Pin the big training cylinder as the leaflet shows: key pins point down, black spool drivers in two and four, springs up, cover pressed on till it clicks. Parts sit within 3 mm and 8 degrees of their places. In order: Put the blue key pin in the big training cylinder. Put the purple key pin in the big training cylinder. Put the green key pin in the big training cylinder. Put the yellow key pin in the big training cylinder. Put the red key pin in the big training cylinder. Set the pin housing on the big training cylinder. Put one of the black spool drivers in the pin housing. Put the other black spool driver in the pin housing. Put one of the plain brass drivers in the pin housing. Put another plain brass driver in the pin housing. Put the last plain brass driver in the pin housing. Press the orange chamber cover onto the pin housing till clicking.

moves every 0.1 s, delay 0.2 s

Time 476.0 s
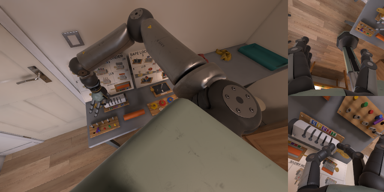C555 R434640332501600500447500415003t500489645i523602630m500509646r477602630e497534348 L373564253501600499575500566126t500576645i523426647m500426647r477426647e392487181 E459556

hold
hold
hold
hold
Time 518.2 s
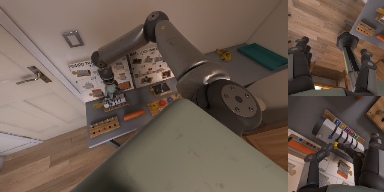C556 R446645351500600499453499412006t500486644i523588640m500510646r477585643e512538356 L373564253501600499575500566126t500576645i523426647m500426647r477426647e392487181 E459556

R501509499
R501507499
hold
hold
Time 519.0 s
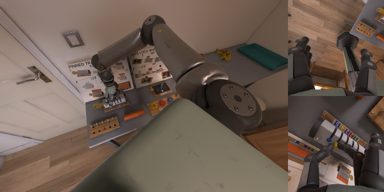C556 R446649350502600498453499412007t500486644i523588640m500510646r477585643e510541355 L373564253501600499575500566126t500576645i523426647m500426647r477426647e392487181 E459556

Rt500499500
Rt500499500m500500499
Rt500498500m500501500
R501498499t500495500m500504500
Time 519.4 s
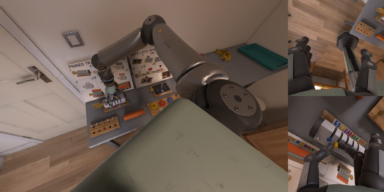C556 R446649351502600498453499412010t500484645i523588640m500512646r477585643e510541355 L373564253501600499575500566126t500576645i523426647m500426647r477426647e392487181 E459556

R501497499
R501493499t500498500i500505496m500504500r500507496
R501489500t500499500i500507495r500512492
R501485500i500508494m500502500r500512491
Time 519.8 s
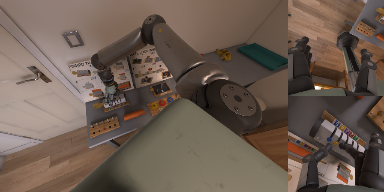C556 R446648350502600498453499412018t500480645i523589640m500516646r477586642e510540355 L373564253501600499575500566126t500576645i523426647m500426647r477426647e392487181 E459556

R501483499i500509493r500510492
R502488500i500507494r500507494
Ri500505495r500505496
Rr500503497
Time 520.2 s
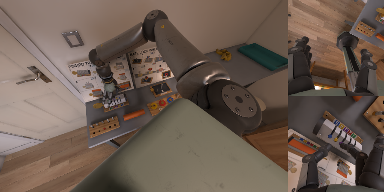C556 R446642351501600498453499412020t500480645i523600632m500518646r477599632e511537355 L373564253501600499575500566126t500576645i523426647m500426647r477426647e392487181 E459556

Ri500504496
R501499499i500502498
hold
Rr500502498
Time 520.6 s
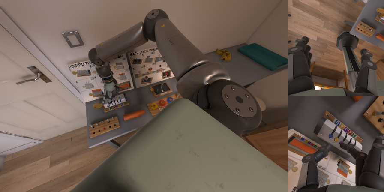C556 R446642351502600498453499412020t500480645i523598633m500518646r477598633e511537355 L373564253501600499575500566126t500576645i523426647m500426647r477426647e392487181 E459556

R501499498i500502498
Rr500502498
Rr500505495
hold
hold
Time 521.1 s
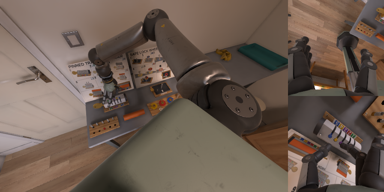C556 R446642350502600498453499412020t500480645i523596635m500518646r477598633e511536355 L373564253501600499575500566126t500576645i523426647m500426647r477426647e392487181 E459556

Rt500497501i500503498m500503501
Rt500484505m500516505
Rt500467506i500504497m500536505
Rt500453501i500505496m500547500
Rt500458495i500505496m500539495
hold
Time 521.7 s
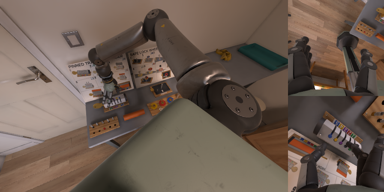C556 R446642350502600498453499412081t500452651i523599632m500551652r477598633e511536355 L373564253501600499575500566126t500576645i523426647m500426647r477426647e392487181 E459556

Rt500486495
hold
hold
Rm500501500
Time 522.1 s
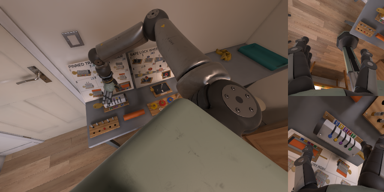C556 R446642350502600498453499412126t500426645i523601630m500573647r477598633e511537355 L373564253501600499575500566126t500576645i523426647m500426647r477426647e392487181 E459556

R500499496500501500500t500503500m500496500
R498499490500503500500t500507500m500492500
R496500485500505500500t500510500m500490500
R495500482500506500500t500510500m500490500
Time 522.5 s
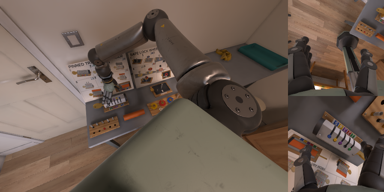C556 R446642348502600498452499413122t500429645i523601630m500569647r477598633e511537355 L373564253501600499575500566126t500576645i523426647m500426647r477426647e392487181 E459556

R495500479500507500500t500509500m500490500
R495500475500507501500t500507500m500490500
R495501473500507501500t500506500m500489500e490501496
R495502471500507500500t500506500m500489500
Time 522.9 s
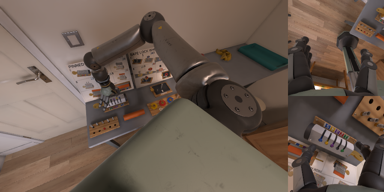C556 R443642339501600498443499418099t500440646i523601630m500556647r477598633e508538354 L373564253501600499575500566126t500576645i523426647m500426647r477426647e392487181 E459556

R495501472500507500500t500507499m500489496
R496502471500507501500t500508499m500489492
R496502471500507501500t500508499m500489488
R496502471500507500500t500508498m500495493
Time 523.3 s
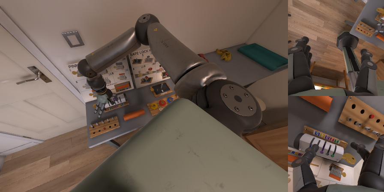C555 R440643327500600498434499425076t500447645i523601630m500541643r477598633e503540352 L373564253501600499575500566126t500576645i523426647m500426647r477426647e392487181 E459556

R496501471500507500500t500509495m500496494
R496502471500507501500t500510492
R495503472501507501500t500508492
R496504472500507500500t500505493m500500499
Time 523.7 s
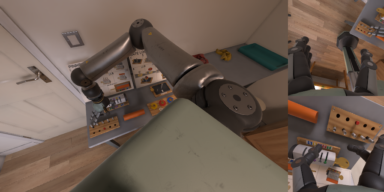C555 R438644314500600498426499432058t500458641i523601630m500533634r477598633e496542349 L373564253501600499575500566126t500576645i523426647m500426647r477426647e392487181 E459556

R495506474500507500500t500503494
R495509476500507501500t500502495
R495513478500505501500t500500502i500501499m500497499r500504496e485510489
R494517482500504501500t500498502m500500499r500505496e483511489
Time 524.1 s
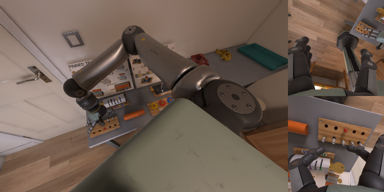C555 R435647303499600499420499441051t500465632i523601630m500533633r477598633e489547345 L373564253501600499575500566126t500576645i523426647m500426647r477426647e392487181 E459556

R494518487500503500500t500500501m500499500
R496516491t500501498i500502498m500501501
R497514495r500503497
R498513498500500501500t500501498m500501500
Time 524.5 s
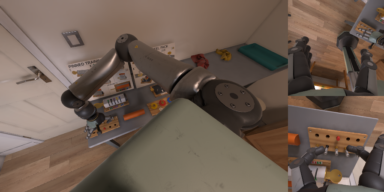C555 R433655297500600499417499444050t500464633i523601631m500532633r477601631e484551340 L373564253501600499575500566126t500576645i523426647m500426647r477426647e393487181 E459556

R499509499t500500499i500503497
Rr500503497
R501500500
hold
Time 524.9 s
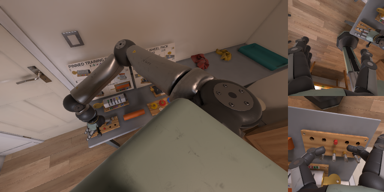C555 R431659296499600499417498444050t500465631i523601631m500533633r477600631e482554339 L373564253501600499575500566126t500576645i523426647m500426647r477426647e393487181 E459556

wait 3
R502500501
hold
hold
R501499500
hold
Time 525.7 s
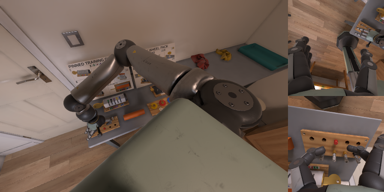C555 R431659296499600499417498444050t500465631i523601631m500533633r477600631e483554339 L373564253501600499575500566126t500576645i523426647m500426647r477426647e393487181 E459556

Rt500501498i500502498m500498498r500502498
R501501500t500505498m500495498
R501503500t500508498m500492498
R502505500t500511499m500490499r500503497
R501505500m500490500
R501504500m500495500
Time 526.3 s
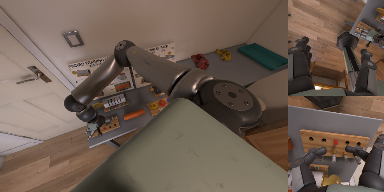C555 R432660296499600499417498444036t500472629i523600632m500526630r477599632e483555339 L373564253501600499575500566126t500576645i523426647m500426647r477426647e393487181 E459556

R501504499m500496500
R501505499
R501505500t500502500
R501505500t500499500
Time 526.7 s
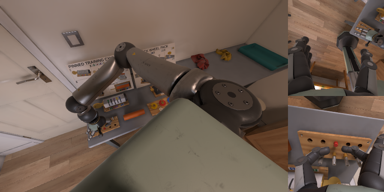C555 R431663296499600499417499444024t500477629i523600632m500519630r477599632e482557338 L373564253501600499575500566126t500576645i523426647m500426647r477426647e393487181 E459556

R501505500t500501499i500502498m500496499r500502498
R502507500t500501500i500503497m500499500r500504497
R502509500t500501500i500503497m500499500
R501507500t500504499i500502498m500496499r500502498
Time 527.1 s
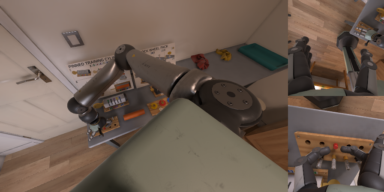C555 R431666296499600499417498444021t500478629i523599632m500517630r477599632e482559338 L373564253501600499575500566126t500576645i523426647m500426647r477426647e393487181 E459556

R501503500t500503500i500503497m500498501r500502498
R501500499500500501500t500505500m500496500r500501499
Rm500496501
Rt500504500m500495500
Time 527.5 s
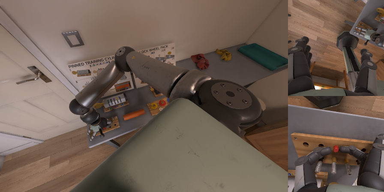C555 R431668296498600499417498444016t500481628i523599633m500514630r477602629e482560338 L373564253501600499575500566126t500576645i523426647m500426647r477426647e393487181 E459556

R501500500t500504500m500495500
Rm500495500
R502499500t500500499m500498499
R502492500t500502498i500502499m500494496r500496503
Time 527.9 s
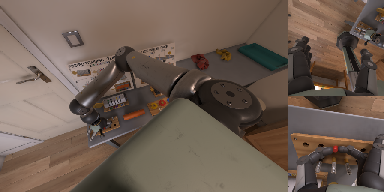C555 R431667296498600499417498444008t500484629i523599633m500511631r477602629e482560338 L373564254501600499575500566126t500576645i523426647m500426647r477426647e392487181 E459556

R501482500t500504497i500498502m500491494r500494505
R501470501t500505497i500495504r500494505e500478503
R502461502t500506498i500494505m500491496r500494505e501473504
R503462511500496500500i500493505r500494505
